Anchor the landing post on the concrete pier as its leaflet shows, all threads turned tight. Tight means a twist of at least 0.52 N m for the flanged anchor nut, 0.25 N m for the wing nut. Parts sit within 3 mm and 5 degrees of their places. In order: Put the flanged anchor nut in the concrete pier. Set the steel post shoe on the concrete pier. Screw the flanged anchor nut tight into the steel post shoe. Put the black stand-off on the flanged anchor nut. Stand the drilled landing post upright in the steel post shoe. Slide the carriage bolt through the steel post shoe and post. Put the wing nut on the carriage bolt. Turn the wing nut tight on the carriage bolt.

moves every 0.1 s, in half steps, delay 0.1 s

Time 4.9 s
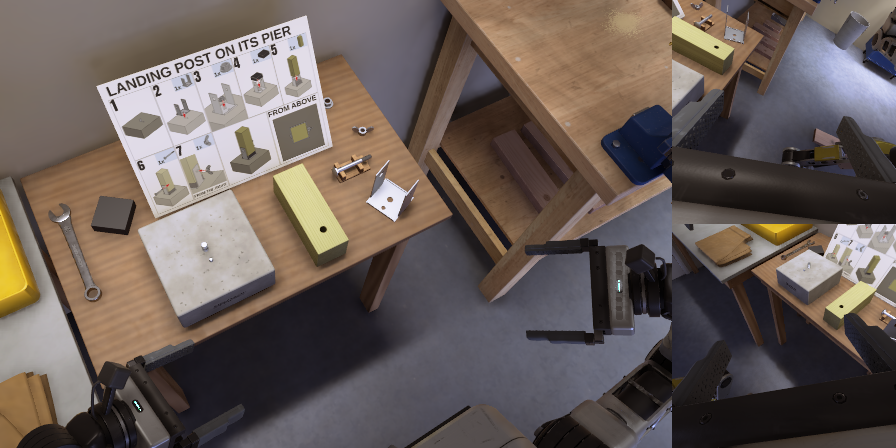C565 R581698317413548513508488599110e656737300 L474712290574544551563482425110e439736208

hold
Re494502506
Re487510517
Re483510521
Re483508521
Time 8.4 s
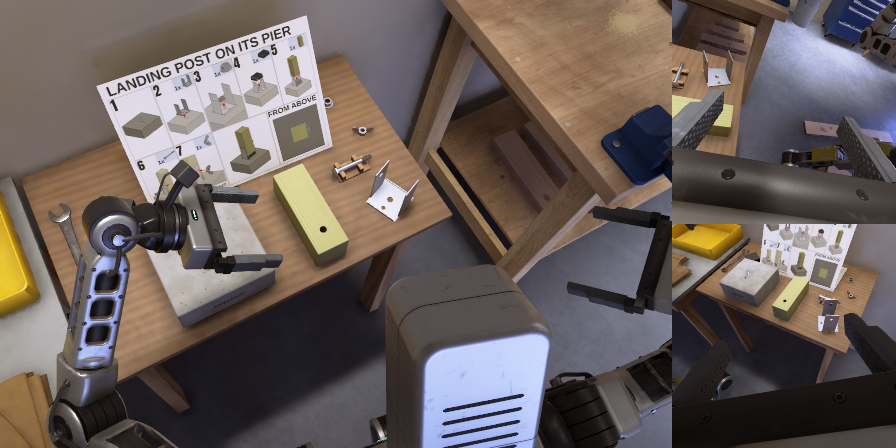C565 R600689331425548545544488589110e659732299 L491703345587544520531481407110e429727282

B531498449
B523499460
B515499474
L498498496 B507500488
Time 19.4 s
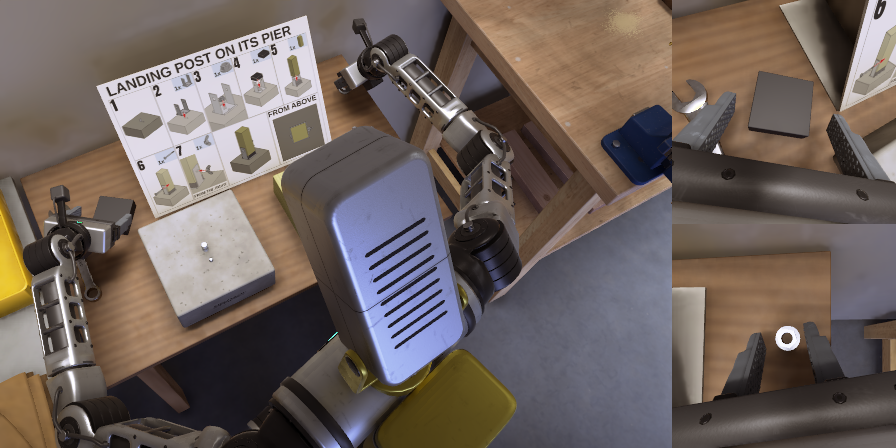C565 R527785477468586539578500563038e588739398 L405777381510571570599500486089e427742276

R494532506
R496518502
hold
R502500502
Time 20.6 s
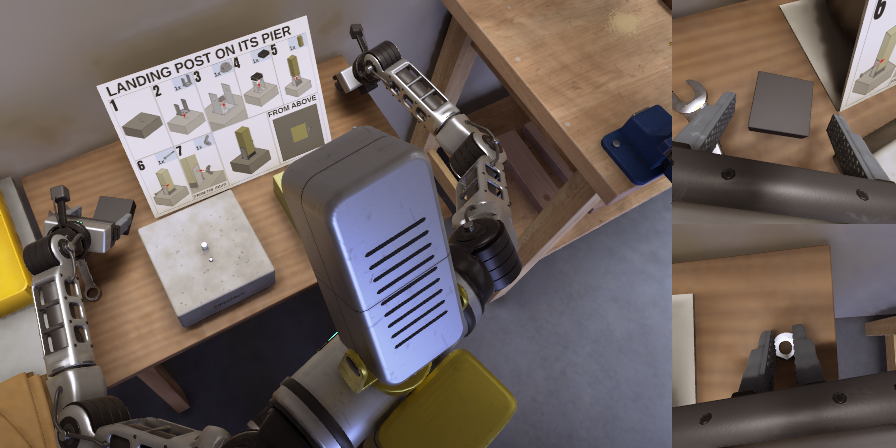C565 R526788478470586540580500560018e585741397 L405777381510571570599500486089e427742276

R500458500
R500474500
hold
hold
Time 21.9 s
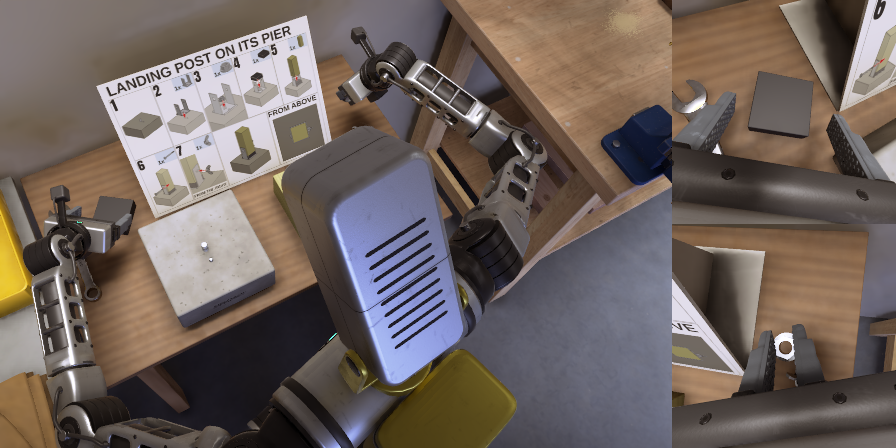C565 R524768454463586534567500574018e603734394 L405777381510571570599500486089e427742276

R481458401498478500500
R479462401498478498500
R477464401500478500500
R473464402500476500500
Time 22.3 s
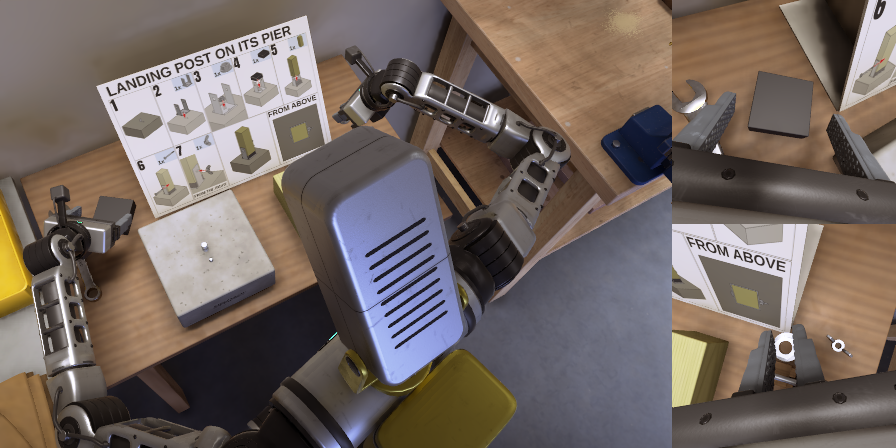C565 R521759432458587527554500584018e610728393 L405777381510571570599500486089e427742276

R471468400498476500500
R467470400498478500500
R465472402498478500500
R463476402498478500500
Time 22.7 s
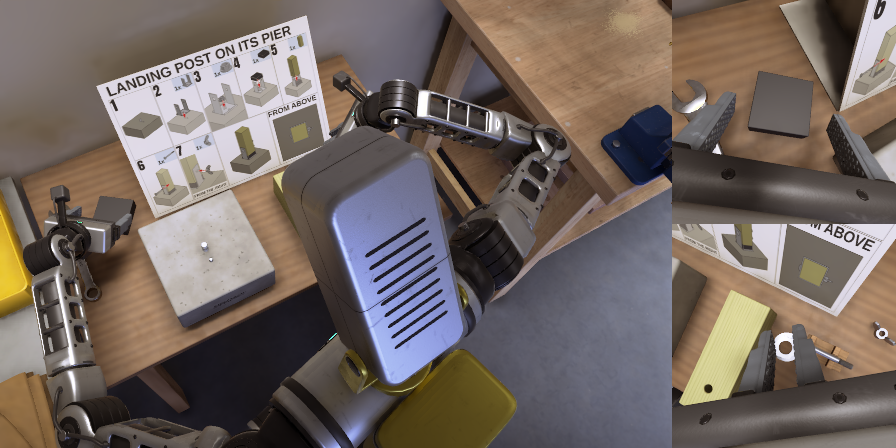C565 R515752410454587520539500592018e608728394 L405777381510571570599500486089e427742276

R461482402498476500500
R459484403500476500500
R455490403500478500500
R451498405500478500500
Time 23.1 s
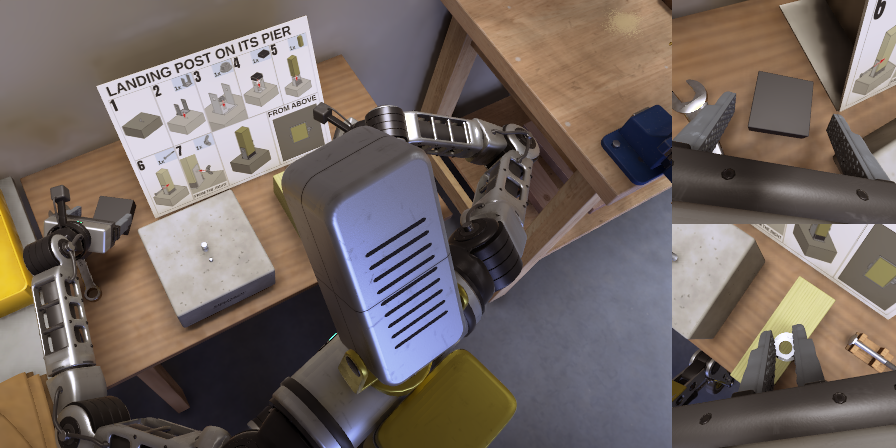C565 R507748389451587511522500597018e595734398 L405777381510571570599500486089e427742276

R448508407498478500500
R444518412498478500500
R440530420500478500500
R437544430500476500500
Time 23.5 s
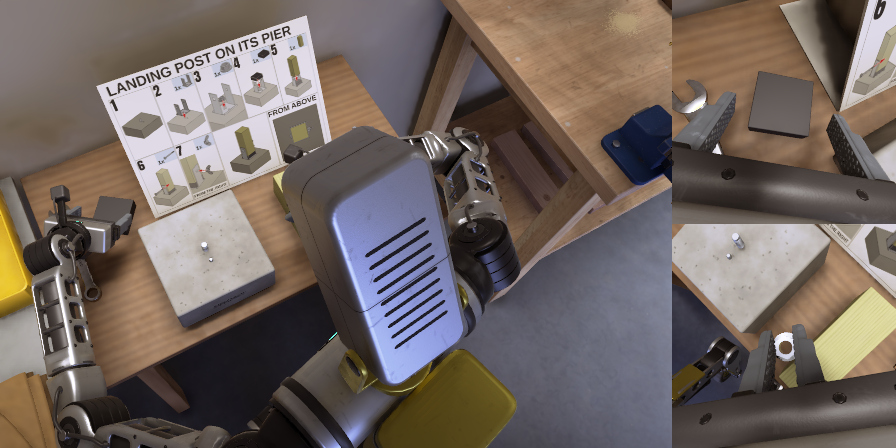C565 R496749369451587503506500600018e574741399 L405777381510571570599500486089e427742276

R440558444500478502500
R445566460498480502500
R458558477498486500500
R473548488500492500500
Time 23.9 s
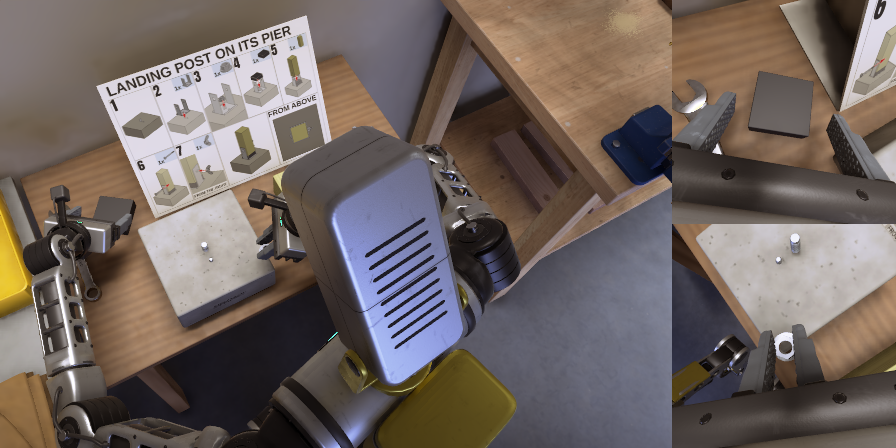C565 R483761356451587495489500599018e562748394 L405777381510571570599500486089e427742276

R486538495500496502500
R492530499
R496520500
R498514500
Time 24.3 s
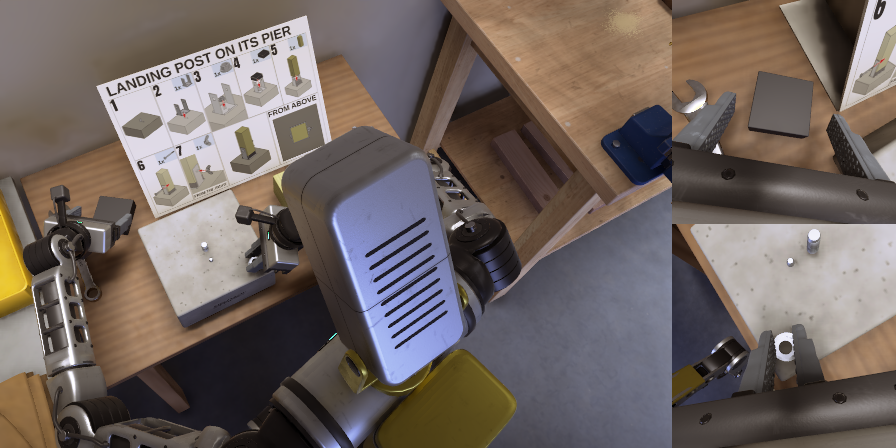C565 R479770354451587492485500599018e562752392 L405777381510571570599500486089e427742276

hold
hold
R498508500500500498520
hold
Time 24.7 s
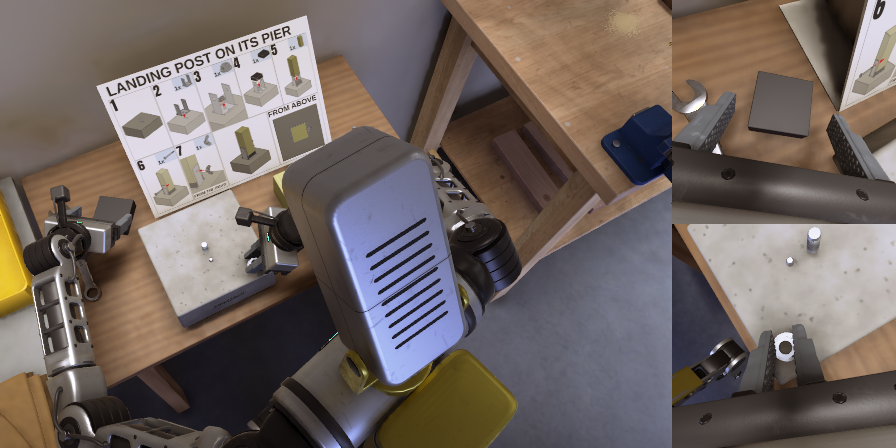C565 R478770354450586493485500599018e563752391 L405777381510571570599500486089e427742276

hold
hold
R502506500
R506494500
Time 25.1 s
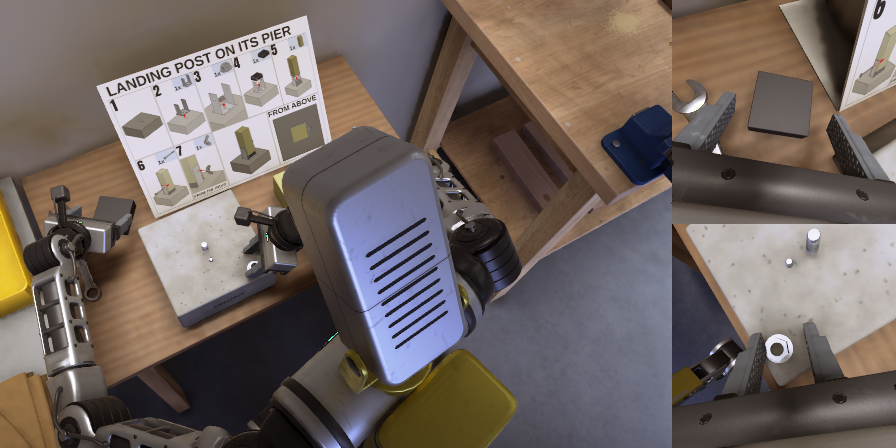C565 R478771354450586493485500599038e562752391 L405777381510571570599500486089e427742276

R510478499
R512454503
R521440509500498498510
R542442521504490494500
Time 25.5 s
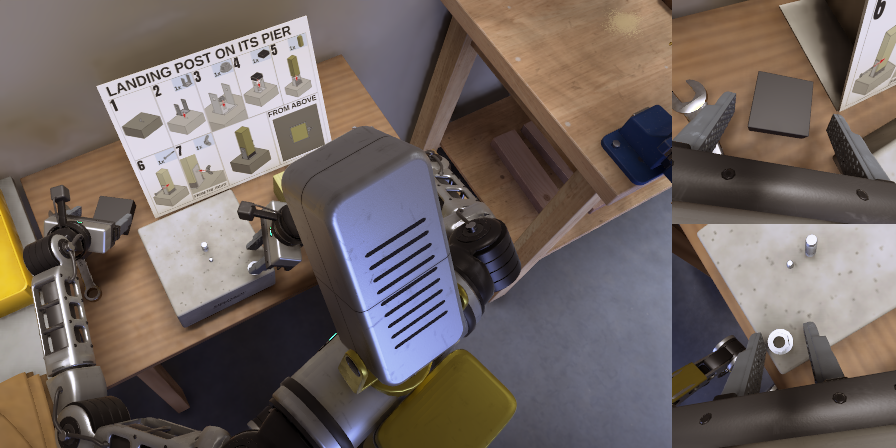C565 R480764354451587493485500599038e561750393 L405777381510571570599500486089e427742276

R563454538507482489511e536464526
R577468549509476485500
R586482554509474483511
R590492558509472481500
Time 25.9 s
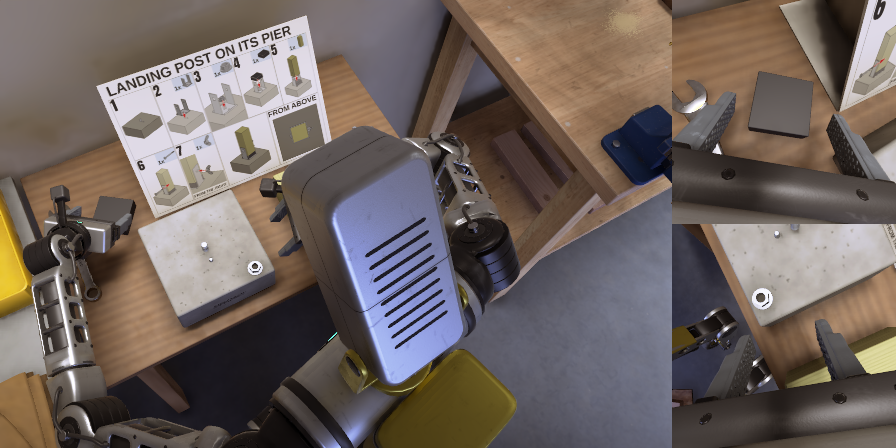C565 R494755363459591491471497596070e568743398 L405777381510571570599500486089e427742276

R590496560509472481511
R590502560509472483500
R590506560509472483512
R590510560511472483500
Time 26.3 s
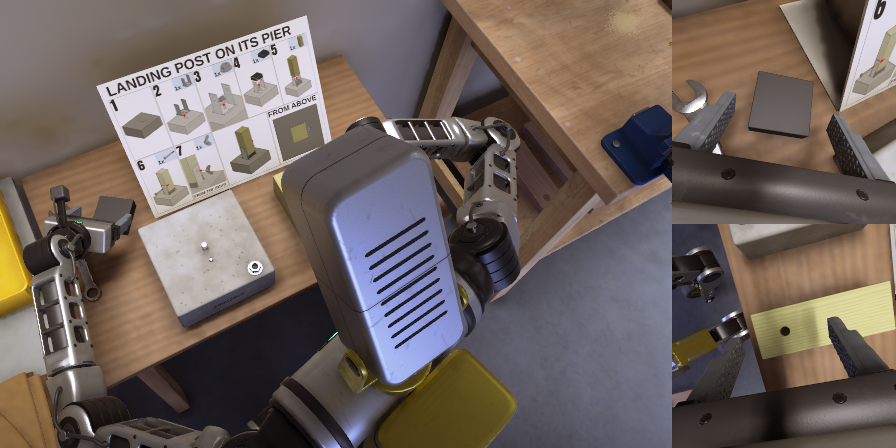C565 R514754376473596490451495587093e589733400 L405777381510571570599500486089e427742276

R588512560511474483503
R588516560511474481500
R588520560511472481500
R586528558509472483500
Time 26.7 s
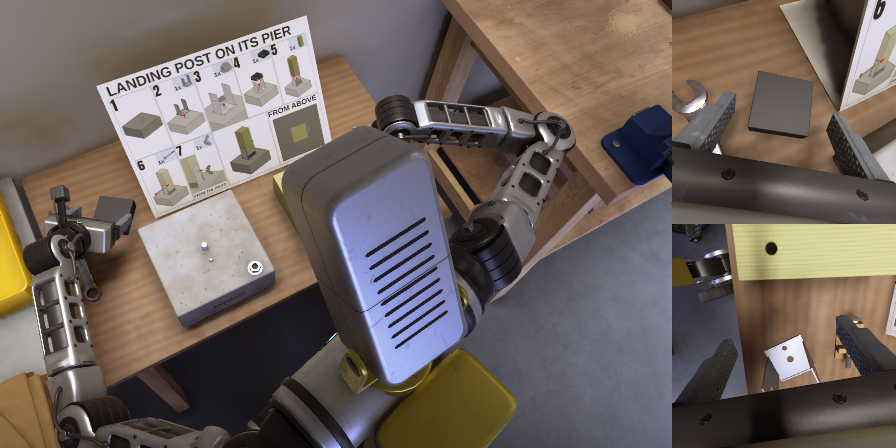C565 R533757389487599494434496575096e609721395 L405777381510571570599500486089e427742276

R582530557509474483500
R565528546509478487500
R546524531507484489500
R525514516504492494500
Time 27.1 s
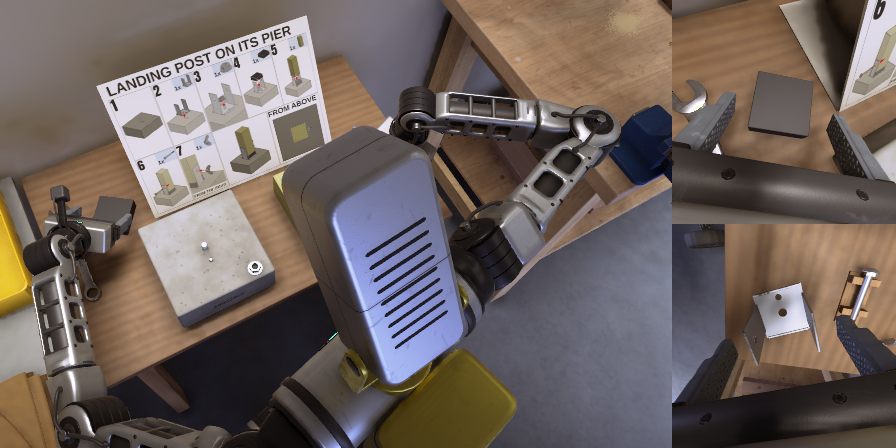C565 R549763400498600499421499562096e620706388 L405777381510571570599500486089e427742276

hold
hold
hold
R500526500
R502550502
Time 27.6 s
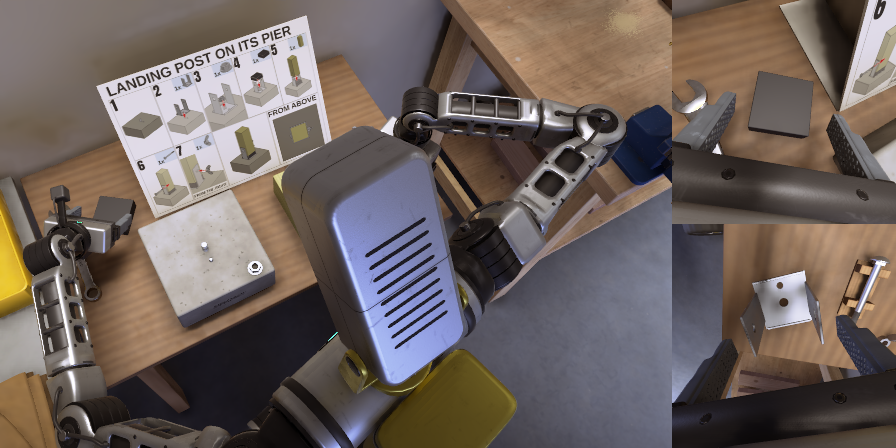C565 R551765402500600500420500560096e621703387 L405777381510571570599500486089e427742276

R502554502500502500500
R500544500
R500538500
R500534500
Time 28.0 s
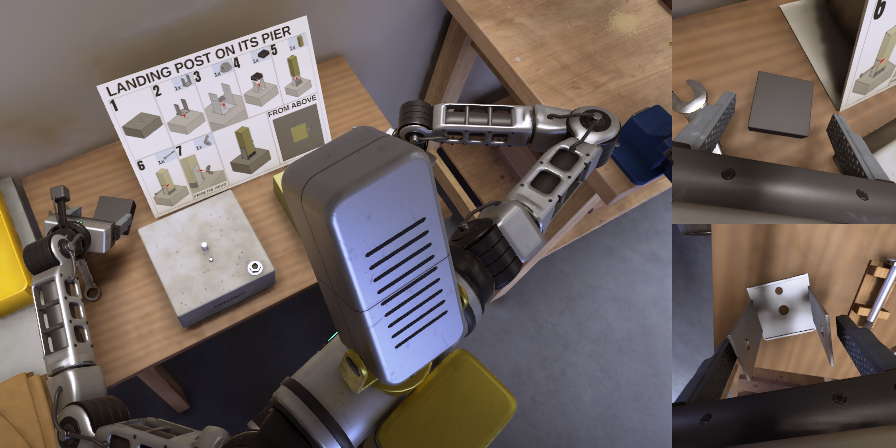C565 R551775402500600500420500561096e621706388 L405777381510571570599500486089e427742276

R502522500
R500506500
hold
R500498500500500500460
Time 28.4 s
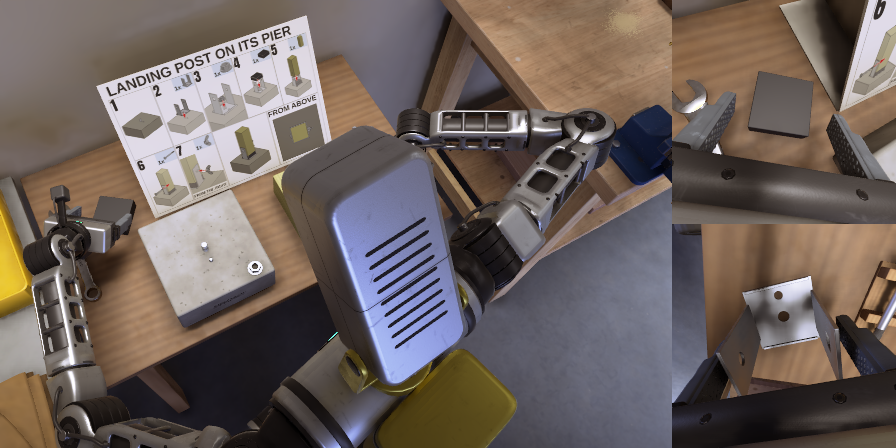C565 R552780402500600500421500561096e620708388 L405777381510571570599500486089e427742276

R500500500500500500460
R500500500500500500460
R500500500500500500490
R500498500500500500490
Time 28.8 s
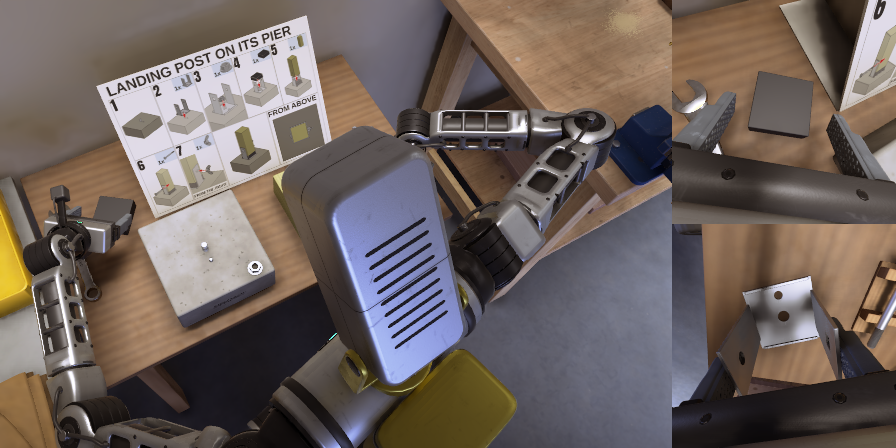C565 R551780402500600500421500561077e620708388 L405777381510571570599500486089e427742276

R500480500500500500490
R500462500
R498452500
R500454500
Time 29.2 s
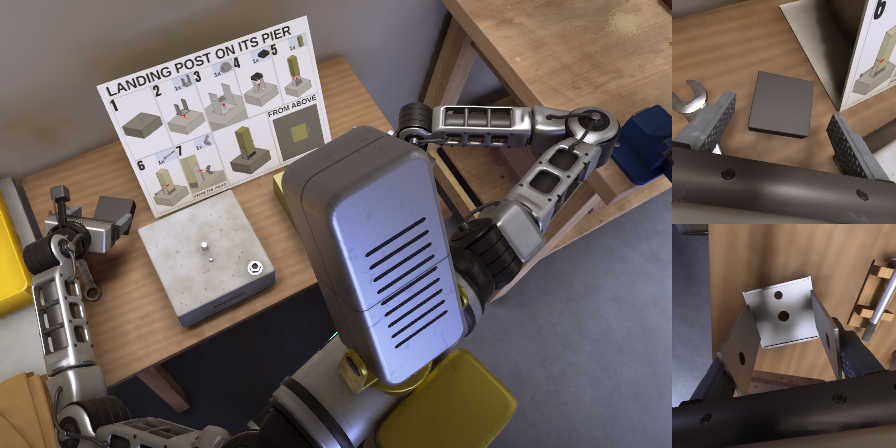C565 R551775402500600500421500561077e621706388 L405777381510571570599500486089e427742276

R500470500
R500488500
hold
hold
R483482493500492500500
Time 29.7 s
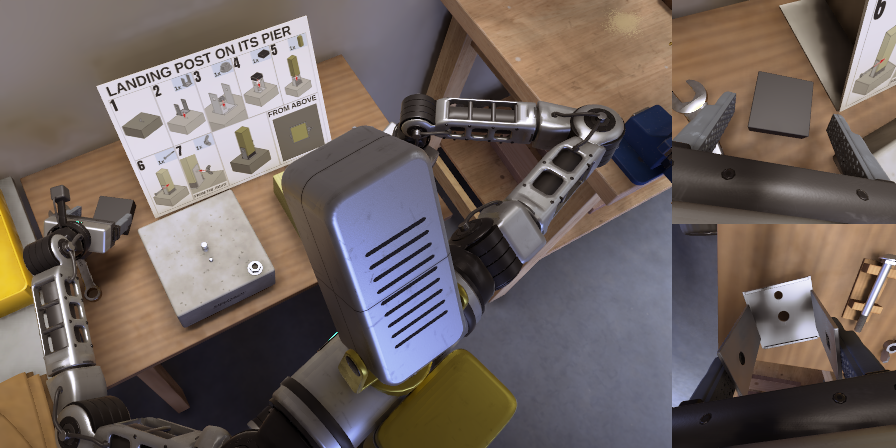C565 R551770402500600500421500561077e621704387 L405777381510571570599500486089e427742276

R465464484500484500500
R442450476500476500500
R424442469500470500500e417594550
R411444464500466502500e392572555
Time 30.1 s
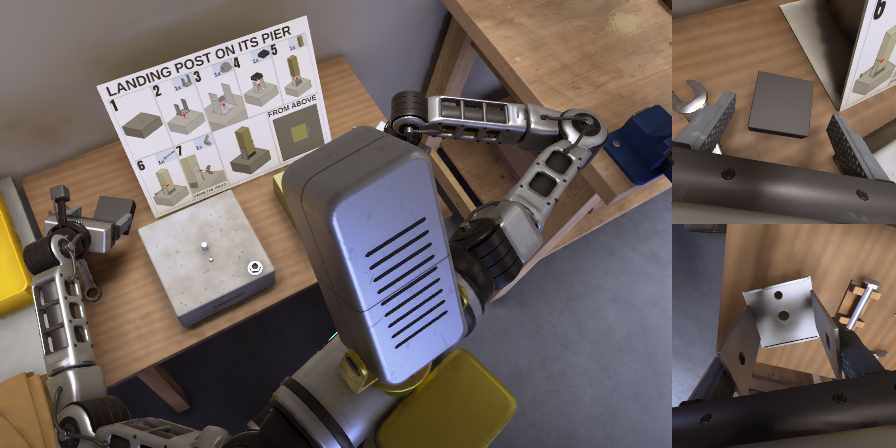C565 R544763399500600500414500552077e616714392 L405777381510571570599500486089e427742276

R405452462500466502500e383534554
R403462460500466500500e381506548
R401468459500466500500e382482540
R401474457500468500500e386472530
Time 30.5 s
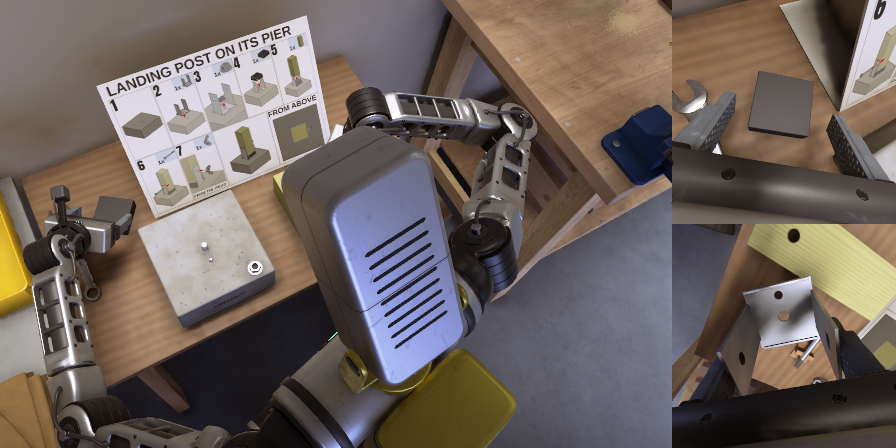C565 R524753391500600500404500528077e590724403 L405777381510571570599500486089e427742276

R399478457500468502500e389460520
R399484457500466502500e397450511
R399488459500466502500e398442501
R397492459498466502500e403442493
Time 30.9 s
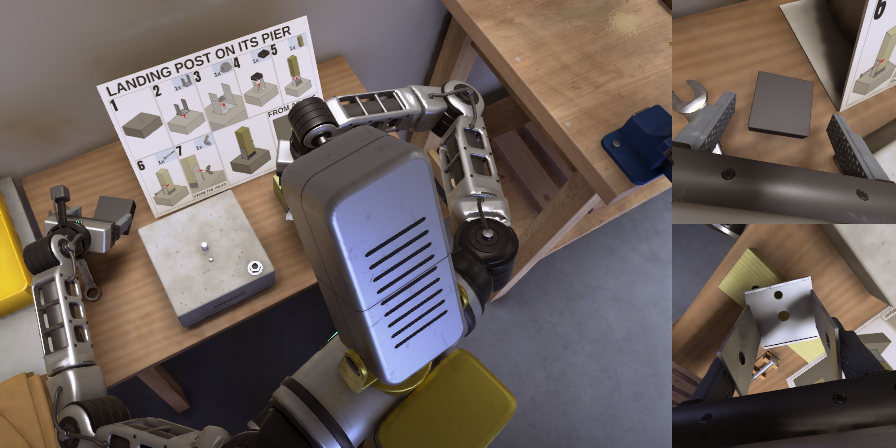C565 R503749381501600500400501503077e566715407 L405777381510571570599500486089e427742276

R397494457498466502500e405442482 Le500500500
R397498457500466502500e406462474
R397504457500468502500e401486463
R397508459500468502500
